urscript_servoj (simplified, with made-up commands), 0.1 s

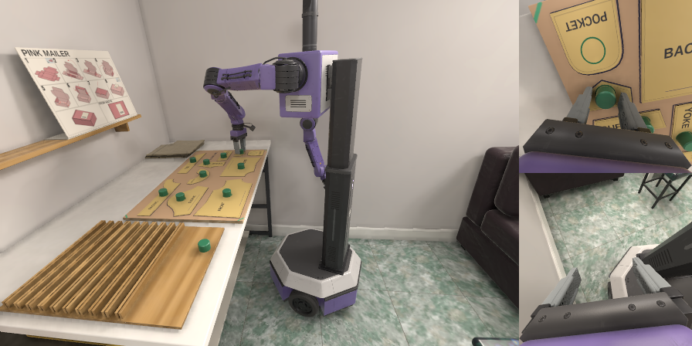R joints 17 6 -6 34 43 -33 -33, -78 -293 466, -65 14 -75, -1 98 19, 94. L joints 92 8 56 87 -68 -66 91, 448 -7 833, 0 0 -100, 9 100 0, 48. Torso joints 816. Base. Camera -274 1137 1286, 43 -81 -41, -89 -44 -7
right: servoj([0.2981, 0.0982, -0.0961, 0.5968, 0.7500, -0.5709, -0.5716])
right: rq_move(0)
left: servoj([1.6041, 0.1326, 0.9771, 1.5258, -1.1860, -1.1554, 1.5897])
left: rq_move(125)
set_torso([0.816])
set_base([0.000, 0.000, 0.0000])

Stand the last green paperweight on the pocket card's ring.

right: servoj([0.3015, 0.0983, -0.0950, 0.6032, 0.7502, -0.5673, -0.5753])
left: servoj([1.6894, 0.1883, 1.0122, 1.6193, -1.1301, -1.2135, 1.6069])
set_base([0.000, 0.000, 0.0003])
